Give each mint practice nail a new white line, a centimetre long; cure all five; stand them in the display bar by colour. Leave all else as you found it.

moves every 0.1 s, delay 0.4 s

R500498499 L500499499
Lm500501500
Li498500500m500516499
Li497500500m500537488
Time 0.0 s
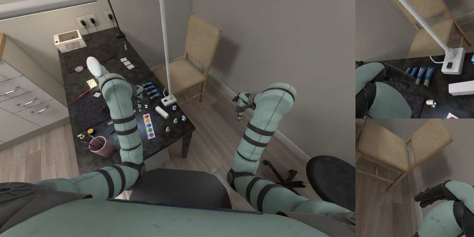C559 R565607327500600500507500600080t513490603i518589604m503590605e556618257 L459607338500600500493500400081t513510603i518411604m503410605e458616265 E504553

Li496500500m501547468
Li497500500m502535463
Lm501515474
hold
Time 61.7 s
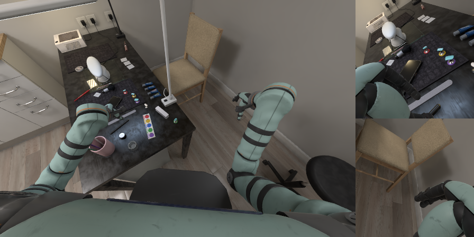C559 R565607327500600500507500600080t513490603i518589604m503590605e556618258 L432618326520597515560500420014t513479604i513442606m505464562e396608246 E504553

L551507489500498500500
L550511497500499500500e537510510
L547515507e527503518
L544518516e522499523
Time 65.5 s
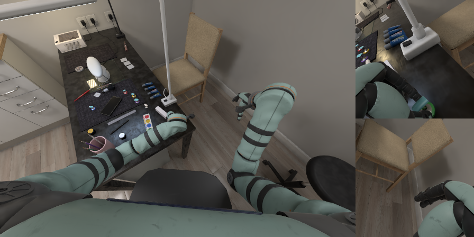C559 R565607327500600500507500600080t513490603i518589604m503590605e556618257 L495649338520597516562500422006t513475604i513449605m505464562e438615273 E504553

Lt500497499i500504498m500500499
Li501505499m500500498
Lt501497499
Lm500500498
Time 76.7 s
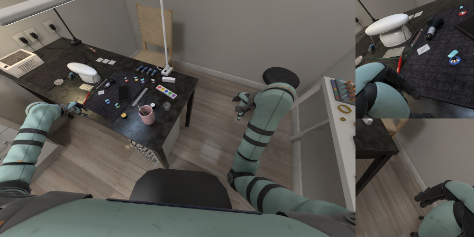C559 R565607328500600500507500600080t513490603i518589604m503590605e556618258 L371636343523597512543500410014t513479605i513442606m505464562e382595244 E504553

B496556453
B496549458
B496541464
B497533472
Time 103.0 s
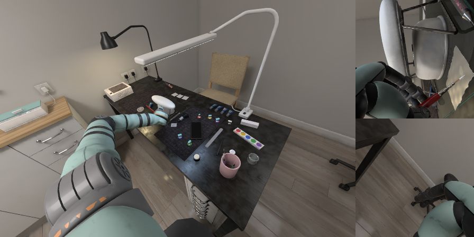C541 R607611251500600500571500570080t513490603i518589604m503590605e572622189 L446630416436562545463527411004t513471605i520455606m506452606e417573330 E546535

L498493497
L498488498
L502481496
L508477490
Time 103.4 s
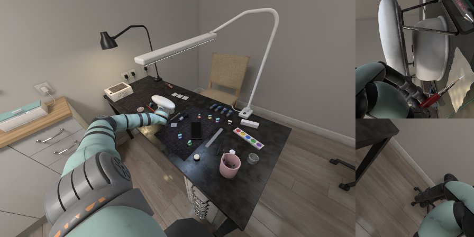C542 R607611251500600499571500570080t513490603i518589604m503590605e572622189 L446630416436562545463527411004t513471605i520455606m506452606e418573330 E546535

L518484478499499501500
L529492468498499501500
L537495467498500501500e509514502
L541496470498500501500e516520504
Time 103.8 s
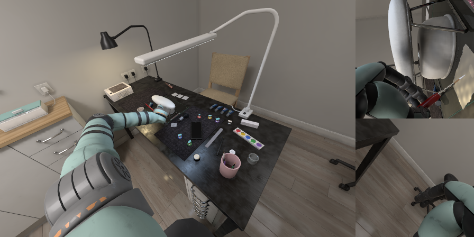C542 R607611251500600499571500570080t513490603i518589604m503590605e572622189 L446626416436562545463527411004t513471605i520455606m506452606e416570330 E546535

L545497475498499501500e524528505
L548497481498499501500e532531506
L550497486497499501500e539529506
L551496489e543526506
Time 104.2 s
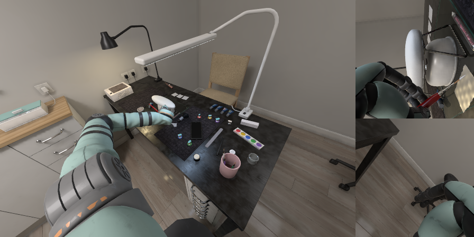C541 R607611251500600499571500570080t513490603i518589604m503590605e572622189 L458622404435562544463524410004t513471605i520455606m506452606e417571330 E546535

L551496490498500501500
L551497490498500501500
L551496490498500501500
L550496491498500501500
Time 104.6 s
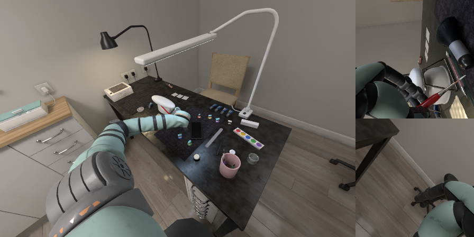C541 R607612251500600499571500570080t513490603i518589604m503590605e572622189 L478621396434563540464520409004t513471605i520455606m506452606e429584332 E546535

L550496495498500501500e552500501
L550496499498500500500
L550496505498500500500t503490497
L548497512498500500500
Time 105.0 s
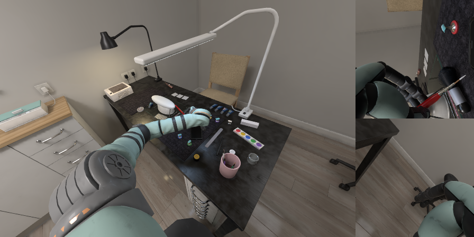C542 R606611251500600499571500570080t513490603i518589604m503590605e572622189 L501620392432563538464516408004t513471605i520455606m506452606e450593333 E546535

L542497516498501500500
L535497517499501500500
L525497514
L515497509500501499500
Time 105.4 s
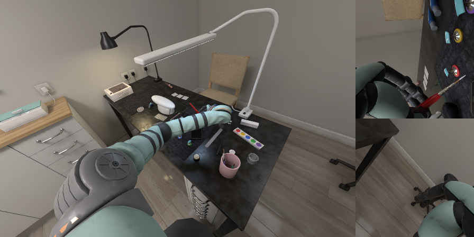C541 R606611251500600499571500570080t513490603i518589604m503590605e572622189 L523619392431563535465513407004t513471605i520455606m506452606e474591333 E546535

L506497505
hold
hold
hold
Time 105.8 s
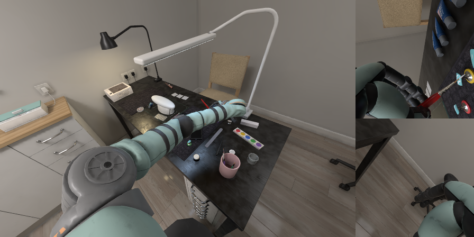C541 R606612251500600500571500570080t513490603i518589604m503590605e571622189 L539619399430563533465510407005t513471605i520455606m506452606e495581329 E546535

L501503500
L502508500
L502507499501500500500
L501505499
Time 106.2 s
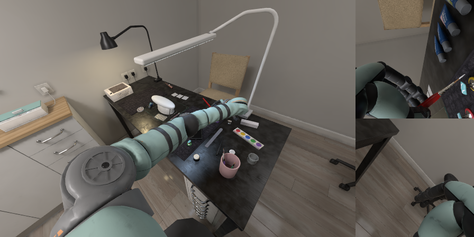C541 R606611251500600500571500570080t513490603i518589604m503590605e571622189 L541619400430563534464510407005t513471605i520455606m506452606e499579328 E546535

L501505499
L500505498500500500500
hold
L498499498
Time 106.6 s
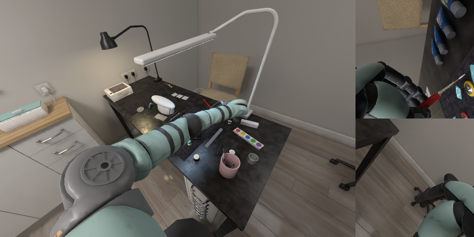C541 R606612251500600500571500570080t513490603i518589604m503590605e571622189 L542622401430563534465511407005t513471605i520455606m506452606e502578326 E546535

L496498498
L495498498
L494498498
L494498498
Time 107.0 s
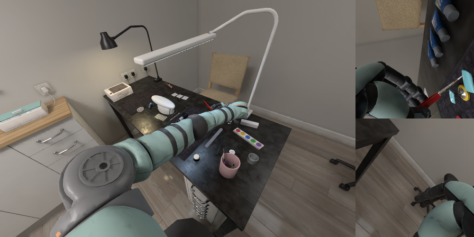C541 R606612251500600500571500570080t513490603i518589604m503590605e571622189 L543624401430563534465511407005t513471605i520455606m506452606e506577323 E546535

L495498497
L495498498
L495498498
L496498498
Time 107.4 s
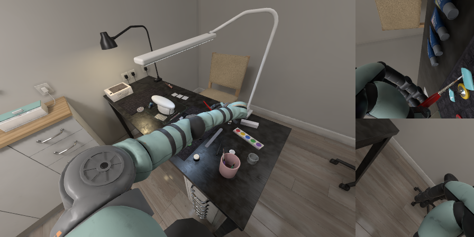C541 R606612251500600500571500570080t513490603i518589604m503590605e571622189 L542624401430563534465511407005t513471605i520455606m506452606e503579325 E546535

L497498498
hold
L497493499
L497488499
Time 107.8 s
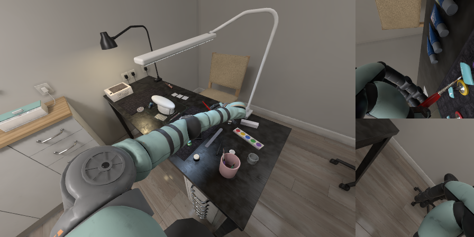C541 R606612251500600500571500570080t513490603i518589604m503590605e571622189 L541625400430563534465511407005t513471605i520455606m506452606e500580326 E546535

L498485499
L500484499
L500488499
hold
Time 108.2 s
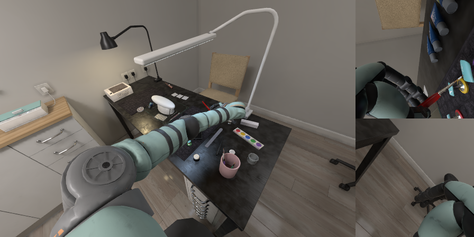C541 R606612251500600500571500570080t513490603i518589604m503590605e571622189 L540624400430563534465511407005t513471605i520455606m506452606e499581327 E546535

L499498499
hold
hold
L488500492e485506506
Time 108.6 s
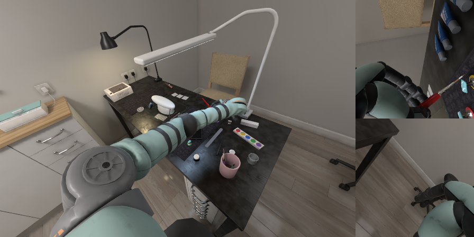C541 R606611251500600500571500570080t513490603i518589604m503590605e571622189 L540618401430563534465511407005t513471605i520455606m506452606e497580329 E546535

L476501486501500500500e466516511
L466501482502500499500e455523510
L459501480t502490497i499506498e451525506
L453501483502500500500e450521503
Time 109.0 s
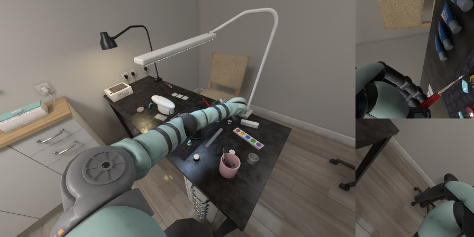C541 R606612251500600500571500570080t513490603i518589604m503590605e571622189 L540618401430563534465511407005t513471605i520455606m506452606e498579329 E546535

L451501489502499500500e450514502
L450502495502499500500
L450502500502499500500
L450501504502500500500
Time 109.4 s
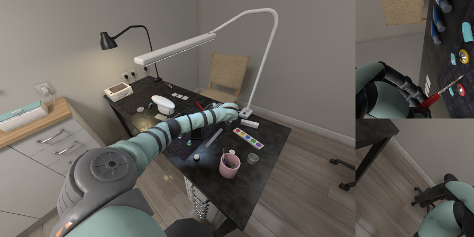C541 R606612251500600500571500570080t513490603i518589604m503590605e572622189 L527620393431563536464513408005t513471605i520455606m506452606e478589333 E546535

L450501507503500500500
L450501507503499499500e457484500
L450501507502499499500
L451501508502500500500
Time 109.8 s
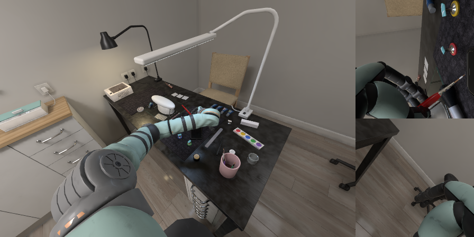C542 R606611251500600500571500570080t513490603i518589604m503590605e572622189 L506621391432563538464516408005t513471605i521455606m506452606e455593333 E546535

L452501509502500499500
L453501512502500499500
L455502516502500500500
L458503522502500500500e483477498
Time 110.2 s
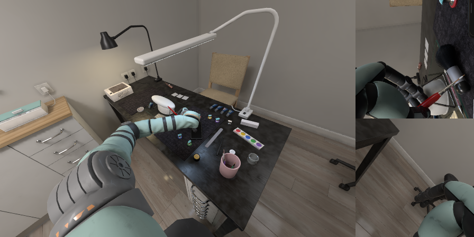C541 R606611251500600500571500570080t513490603i518589604m503590605e572622189 L484622395433562540464520409005t513471605i521455606m506452606e434586333 E546535

L462504526502500499500e490481500
L468504527502500499500
L474504525
L482502519501501499500
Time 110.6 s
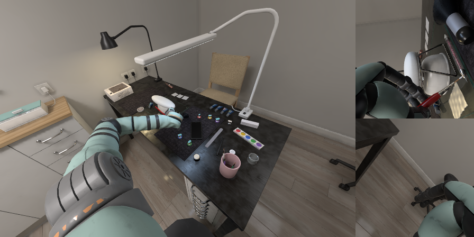C541 R607611251500600500571500570080t513490603i518589604m503590605e572622189 L463624401434561543464524410005t513471605i521455606m506452606e420576330 E546535

L489501512
L495499505
L499498500
hold
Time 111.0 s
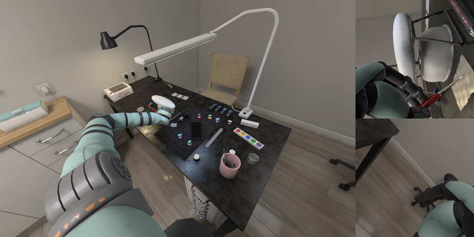C542 R607611251500600499571500570080t513490603i518589604m503590605e572622189 L449626413434561544464526410005t513471605i521455606m506452606e417571330 E546535

hold
hold
hold
hold
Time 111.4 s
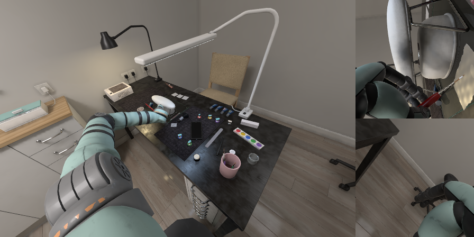C541 R607611251500600500571500570080t513490603i518589604m503590605e572622189 L446627417435561545463527411005t513471605i521455606m506452606e417571330 E546535

L501498499
hold
L501497498
hold
L500498499
L499500500
L497503502
L496505502
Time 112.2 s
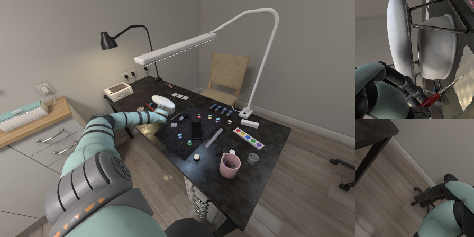C542 R607611251500600500571500570080t513490603i518589604m503590605e572622189 L446627417435561545463527411005t513471605i521455606m506452606e417571330 E546535

L498504501
L499502500
hold
L500498498
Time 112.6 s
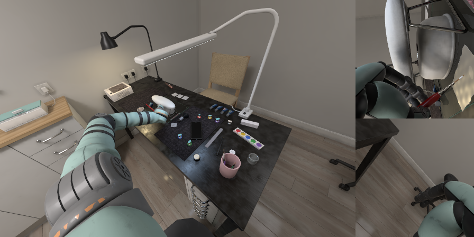C541 R607611251500600500571500570080t513490603i518589604m503590605e572622189 L445628417435561545463527411005t513471605i521455606m506452606e418571331 E546535

hold
hold
L501498499
L502498499
